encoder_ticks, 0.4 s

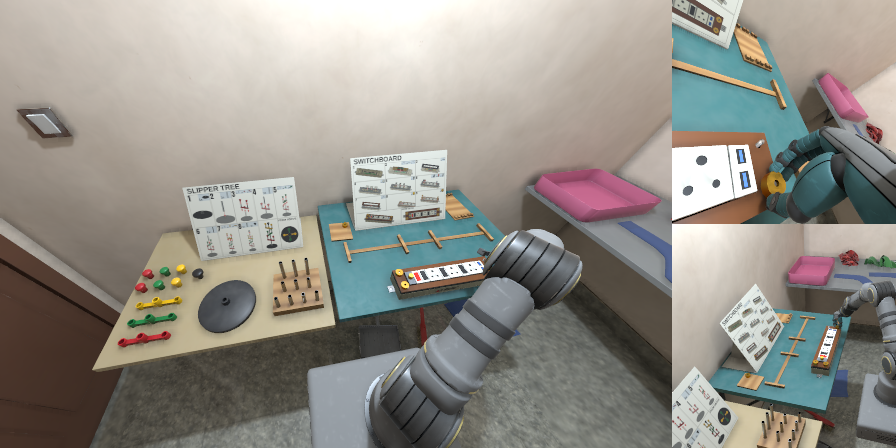R joints 58 36 -2 94 22 13 -25, 359 -456 66, 0 0 -100, 60 -80 0, 17, tips 7 24 104, 21 53 106, 6 55 105. Torso joints 519. Base. Head -10 44. Camera 21 144 695, 71 -12 -69, -17 -98 0
2705,2462,2025,3120,2295,2198,1759,17,7,24,104,21,53,106,6,55,105,519,0,0,2048,1935,2548

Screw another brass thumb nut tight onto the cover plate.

2702,2463,2021,3120,2294,2199,1761,29,9,18,104,21,60,105,6,61,105,519,0,0,2048,1935,2548
